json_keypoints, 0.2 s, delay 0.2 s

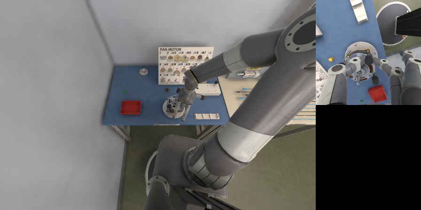R 417 87 140, -5 1 -100, -98 17 5, 19, tips 0 -21 175, 30 95 176, 0 21 178, -30 95 177. Base. Camera 3 170 873, 46 10 -88, 21 -98 0
{"arm": {"points": [422.6, 86.1, 260.1, 436.0, 84.1, 139.3, 397.8, 90.7, 141.2], "thumb": [0.0, -21.3, 175.1], "index": [30.3, 94.9, 175.9], "middle": [0.0, 20.8, 177.6], "ring": [-30.3, 94.9, 176.5]}, "base": [0.0, 0.0, 0.000]}

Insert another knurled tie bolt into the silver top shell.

{"arm": {"points": [433.1, 65.0, 257.3, 425.4, 76.7, 137.5, 410.9, 95.8, 142.8], "thumb": [0.0, -16.8, 174.2], "index": [30.3, 94.7, 176.0], "middle": [0.0, 12.6, 174.6], "ring": [-30.3, 95.6, 176.1]}}
